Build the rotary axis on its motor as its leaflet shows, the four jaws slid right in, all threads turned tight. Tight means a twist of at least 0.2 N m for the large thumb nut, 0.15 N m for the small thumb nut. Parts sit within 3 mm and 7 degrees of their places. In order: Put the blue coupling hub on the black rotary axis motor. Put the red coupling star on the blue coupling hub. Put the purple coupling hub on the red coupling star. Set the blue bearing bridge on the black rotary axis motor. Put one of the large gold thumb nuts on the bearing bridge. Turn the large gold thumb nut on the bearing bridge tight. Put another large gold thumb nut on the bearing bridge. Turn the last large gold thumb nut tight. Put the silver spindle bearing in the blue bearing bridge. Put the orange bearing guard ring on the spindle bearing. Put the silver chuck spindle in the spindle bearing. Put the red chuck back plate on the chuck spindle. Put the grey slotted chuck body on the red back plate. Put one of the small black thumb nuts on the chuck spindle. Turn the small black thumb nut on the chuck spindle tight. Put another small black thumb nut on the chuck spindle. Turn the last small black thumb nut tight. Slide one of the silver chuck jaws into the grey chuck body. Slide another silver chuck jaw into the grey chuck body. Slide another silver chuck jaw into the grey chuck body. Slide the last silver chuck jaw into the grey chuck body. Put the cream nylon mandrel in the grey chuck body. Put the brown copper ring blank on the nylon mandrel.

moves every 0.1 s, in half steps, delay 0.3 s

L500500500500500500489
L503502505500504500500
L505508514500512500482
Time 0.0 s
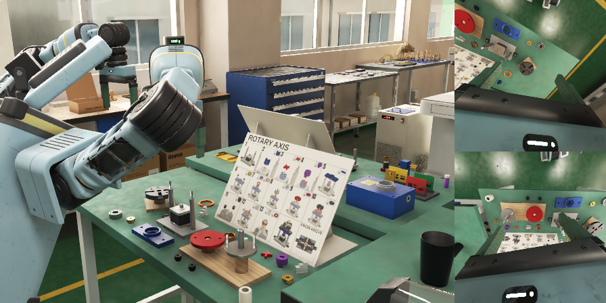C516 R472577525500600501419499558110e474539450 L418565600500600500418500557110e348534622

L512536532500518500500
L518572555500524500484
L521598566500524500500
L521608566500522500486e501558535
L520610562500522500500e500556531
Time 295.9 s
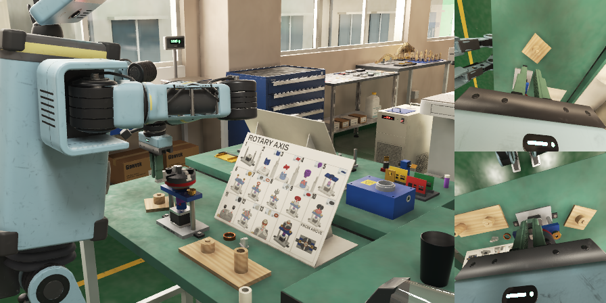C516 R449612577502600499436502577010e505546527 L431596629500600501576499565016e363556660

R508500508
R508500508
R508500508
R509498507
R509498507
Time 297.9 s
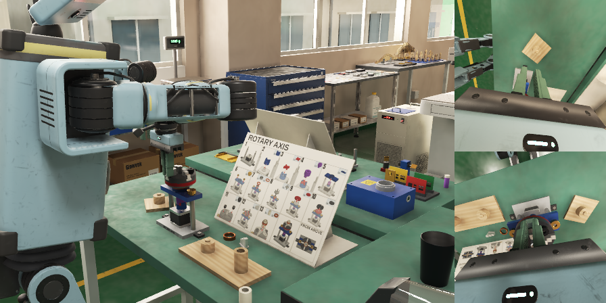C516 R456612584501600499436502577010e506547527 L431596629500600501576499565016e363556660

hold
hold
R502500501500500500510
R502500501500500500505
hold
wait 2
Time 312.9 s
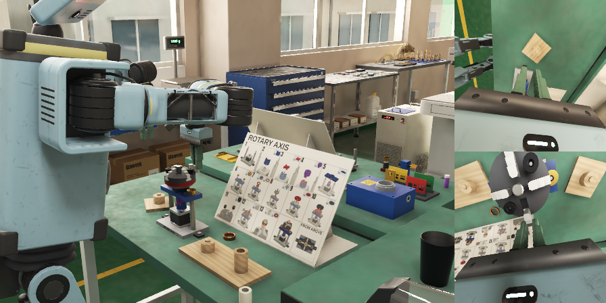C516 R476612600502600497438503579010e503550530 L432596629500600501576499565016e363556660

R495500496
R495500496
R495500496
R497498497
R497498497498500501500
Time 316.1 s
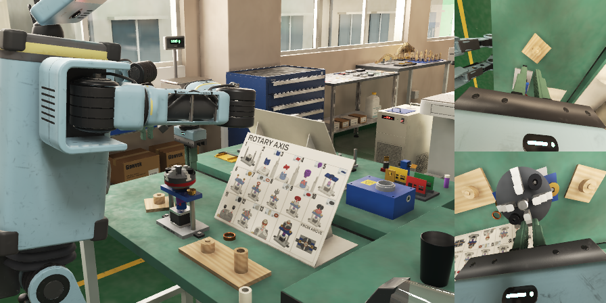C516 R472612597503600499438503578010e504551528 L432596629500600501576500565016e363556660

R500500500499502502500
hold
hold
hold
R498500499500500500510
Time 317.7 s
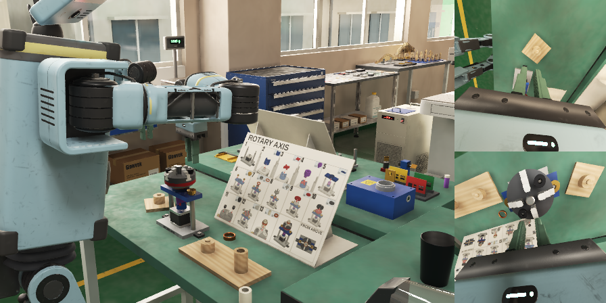C516 R474604592503600499446502584023e507548525 L431596629500600501576499565016e363556660

R540526385500528500503e525508378
R540530387499526502500e515512378
R540532387499524502500e506508375
R540536387498524501500e495508374
R539534388498524499504e483504373
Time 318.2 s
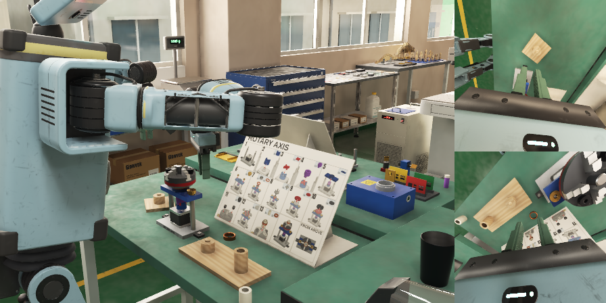C516 R485607561503600500473501596029e517548495 L431596629500600501576499565016e363556660

R539536390500522500500e473502374
R539542390500522500503e464498376
R539544390500524500500
R540542393500524500503
R538548392500524500500
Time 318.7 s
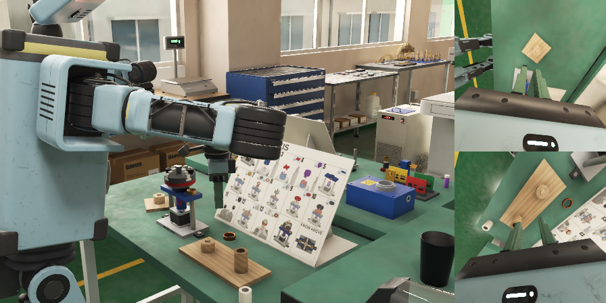C516 R497618528502600499497501600036e512549454 L431596629500600501576500565016e363556660

R540550395500526500504
R538554399500530500500
R535556404501532498500
R528556423501524498500
R519550445500514500500
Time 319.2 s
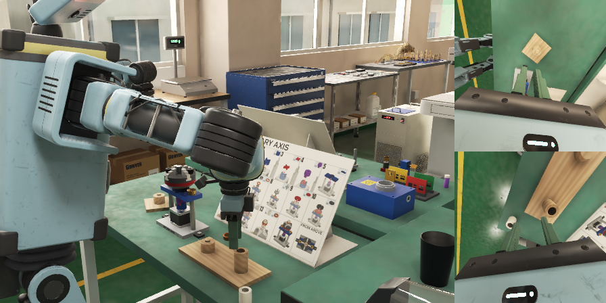C516 R507632499501600499521500598043e498546429 L431596629500600501576499565016e363556660

R512534472500508500500
R505520489
R502508499
R500504500
hold
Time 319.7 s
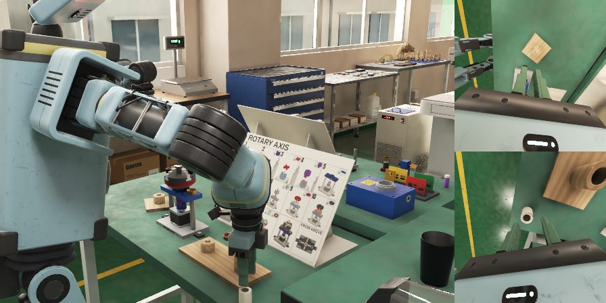C516 R511642486502600500534500594043e493544424 L432596629500600501576499565016e363556660

hold
hold
R497504497
R493508494
R492514492
R495518495
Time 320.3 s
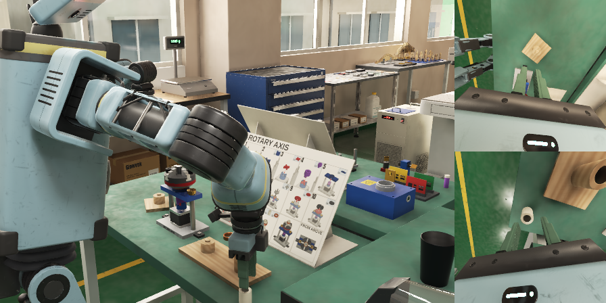C516 R511644486502600499534500594043e494545424 L432596629500600501576499565016e363556660

R498524499
R498528499
R498526499
R500518500
R500512500
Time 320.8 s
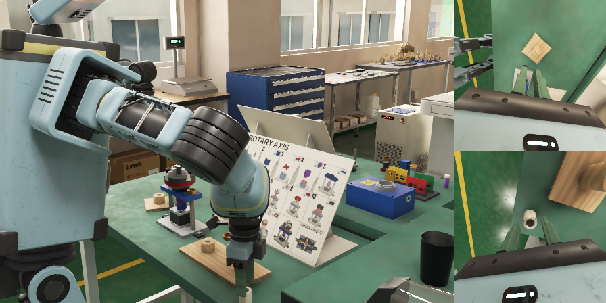C516 R510649485502600499534500594043e495546425 L432596629500600501576499565016e363556660

hold
R500502500
R500500500500500500460
R500500500500500500460
R500500500500500500462
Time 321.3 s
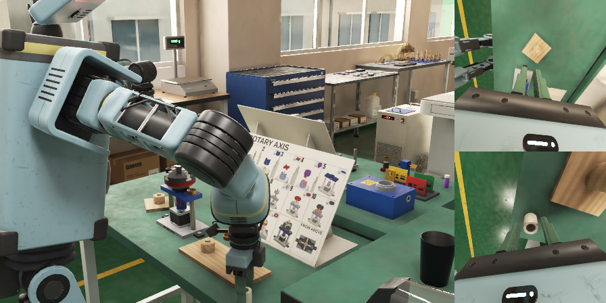C516 R510652485502600499534500594043e496548427 L432596629500600501576499565016e363556660

hold
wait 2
R496478507500496500500
R490454520500490500500
R477438552498480499500
R461432582498472501500
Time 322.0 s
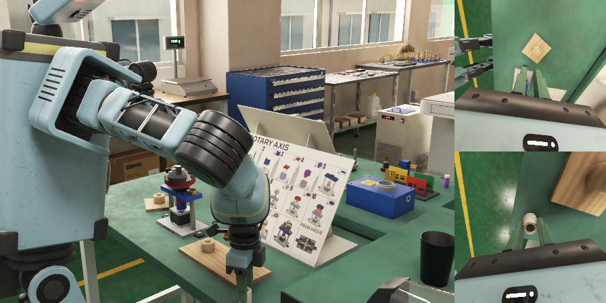C516 R510652485502600499534500594028e495547426 L432596629500600501576500565016e363556660

R453432603499470502500e542514551
R454434608500474500500e552514568
R454436608500478500500
R452438607499480502500
R450440606499482502500
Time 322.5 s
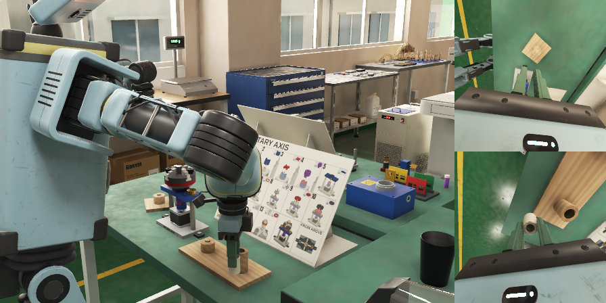C516 R503636501502600499516500599028e500548431 L431596629500600501576499565016e363556660

R449442608500482500500
R451444609500480500500e538496633
R453446609499480502500e527488636
R453446611499482502500e515486639
R450448613500482500500e503484638
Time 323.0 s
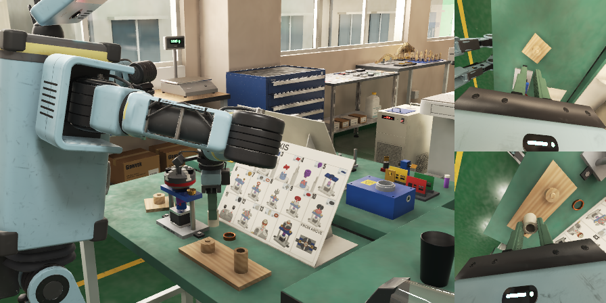C516 R490619530502600499497501600028e514552458 L432596629500600501576499565016e363556660

R450450613500480500500
R450450615500478500500
R450458615500476500500
R451464611502474501500
R457478596502478501500
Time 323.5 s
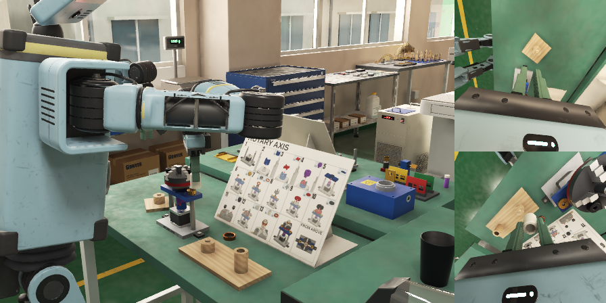C516 R477605561502600499479502598028e517547496 L432595629500600501576499565016e363556660

R467496574502482501500e466492569
R481508545
R493512519
R499510502
hold
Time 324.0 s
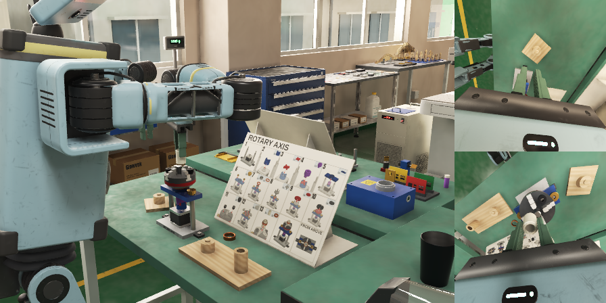C516 R464598589502600499458502591028e506544526 L431596629500600501576500565016e363556660

hold
hold
hold
R500502500
R500504500500498500500
R499506502
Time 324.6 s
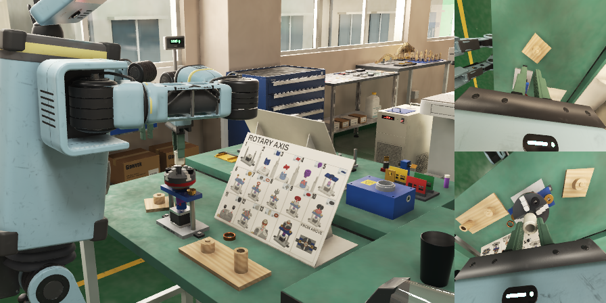C516 R464599590502600499458501591028e506545526 L431596629500600501576499565016e363556660

R498506501
R498506499
R498508499
R500510500
R500510500
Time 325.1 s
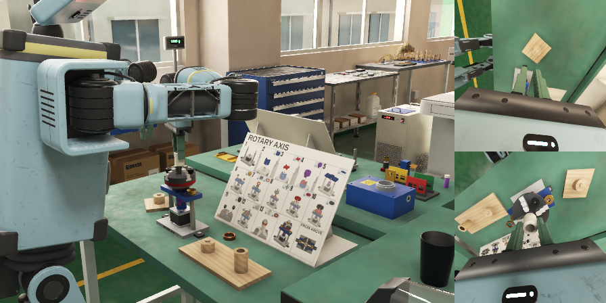C516 R463600590502600499458502591028e506545526 L431596629500600501576499565016e363556660

R500510500
R500510500
R500510500
R500510500
R500510500
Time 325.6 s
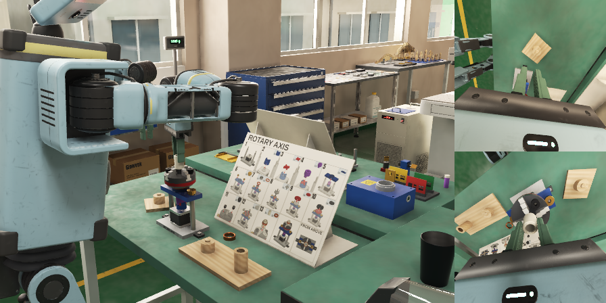C516 R463603590502600499458501591028e506547526 L431596629500600501576500565016e363556660

R500510500
R500510500
R500510500
R500508500
R500508500
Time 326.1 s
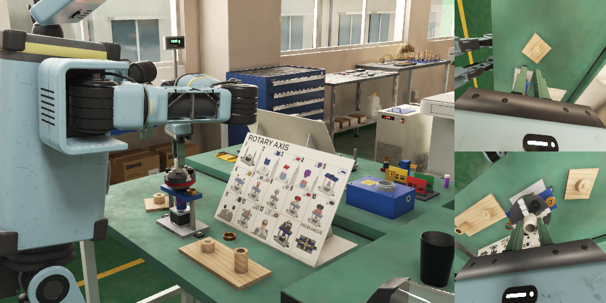C516 R463606590502600499458502591028e506549526 L432596629500600501576499565016e363556660

R500508500
hold
hold
hold
hold
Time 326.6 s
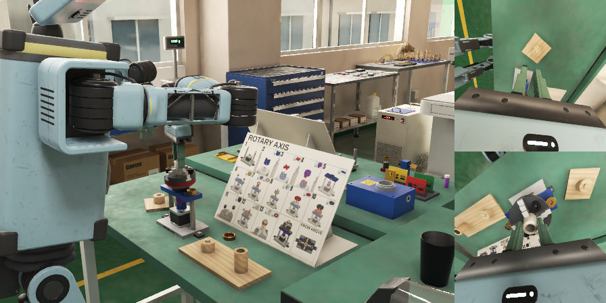C516 R463607590502600500458501591028e506549526 L431596629500600501576499565016e363556660

R500500500500500500500
hold
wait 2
R500500500500500500510
R500500500500500500509
hold
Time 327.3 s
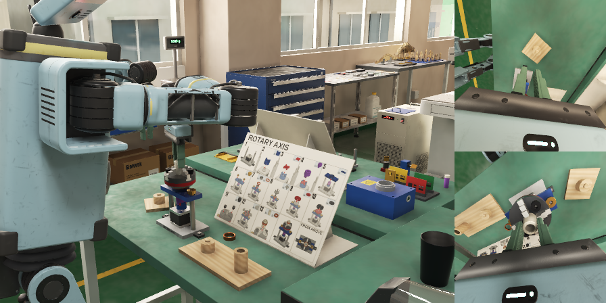C516 R463607590502600500458501591028e506549526 L432596629500600501576500565016e363556660

hold
R500492500
R500468500
R517454490500494500506
R560462469500484500500
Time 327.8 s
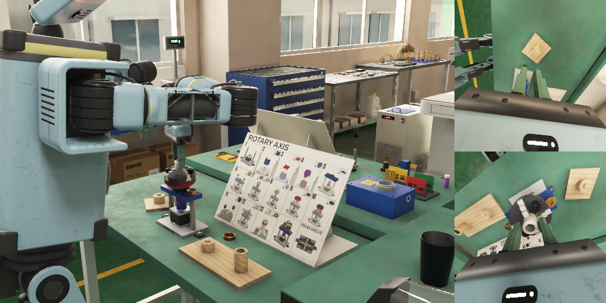C516 R463606590502600500458501591037e506549526 L432596629500600501576499565016e363556660

R599484449500478500508
R617512439500478500500
R612542440498480499503e532510407
R602568447498482499500
R582588458500486500500
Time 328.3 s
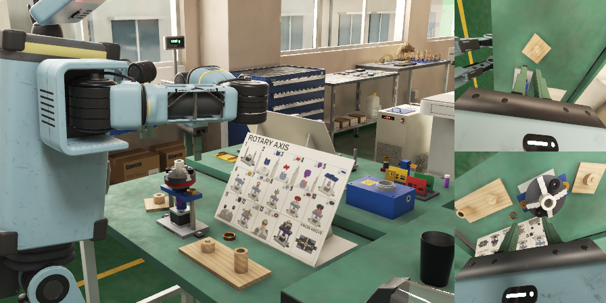C516 R481600581502600500445501584047e513546510 L432596629500600501576499565016e363556660

R558612470500490500500
R534626482500492500500
R513634491e487556501
R502626499501500498503
R498604501
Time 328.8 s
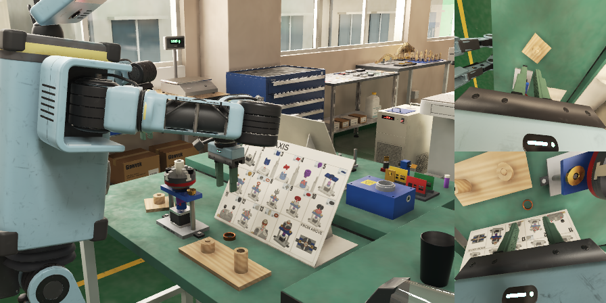C516 R501626570501600499435501576050e515557496 L432596629500600501576499565016e363556660

R498578501
R498546501
R499522502
hold
hold
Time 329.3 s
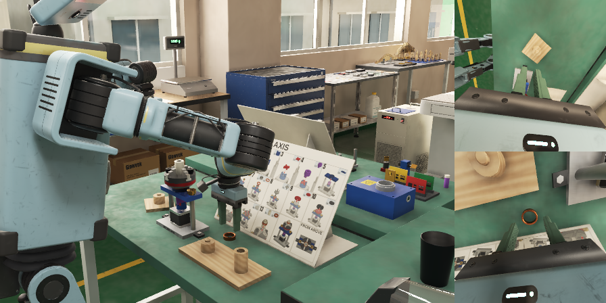C516 R501651570502600499435502576053e512568498 L432596629500600501576499565016e363556660

R498500499
hold
hold
hold
R499506498
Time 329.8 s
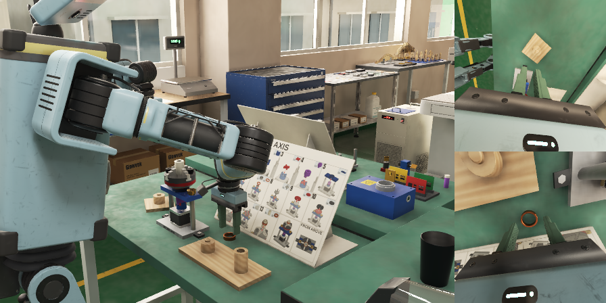C516 R501651570502600499435502576053e511569499 L432596629500600501576499565016e363556660

R497516495
R499524496
R499524498
R500518500
R500512500
hold
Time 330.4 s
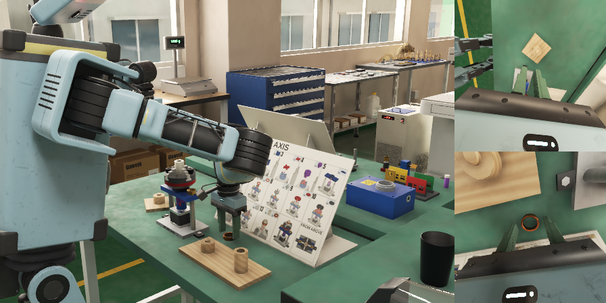C516 R501656569502600499435502576053e511571499 L432596629500600501576500565016e363556660

hold
R500500500500500500460
R500500500500500500460
R500500500500500500460
R500500500500500500464
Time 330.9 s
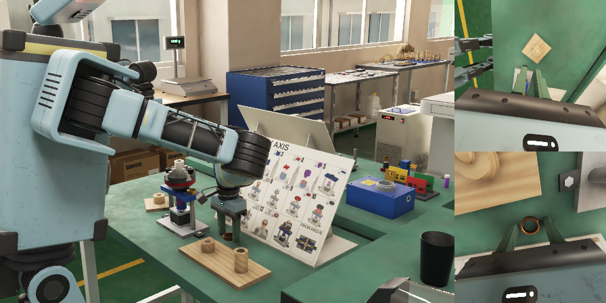C516 R501657569502600499435502576053e510572499 L432596629500600501576499565016e363556660

hold
hold
R500476500e507482498
R500446500e514468494
R499408502e520452489
R498382499e521444485
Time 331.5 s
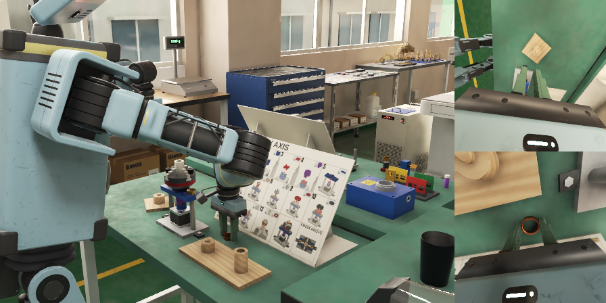C516 R500657569502600499435502576036e510572499 L432596629500600501576500565016e363556660

R499366502500496500500e520436487
R493366504498492501500e516436496
R471374515498482501500e508442515
R451382528500474500500e501446535
R426398542498468499500e492454558
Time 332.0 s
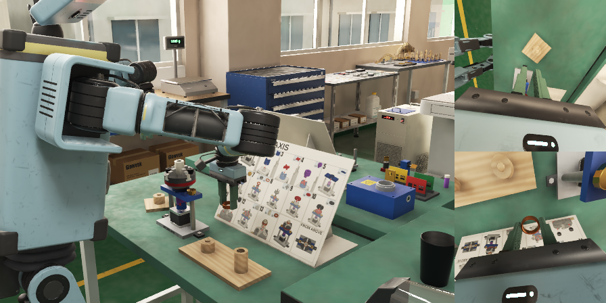C516 R500629569502600500434502575036e515559495 L432596629500600501576499565016e363556660

R411416550498468501500e485462577
R399438557499466502500e475472589
R397460558499464502500e466482592
R407482551500466500500e462492583
R427500540500470500500e468500564
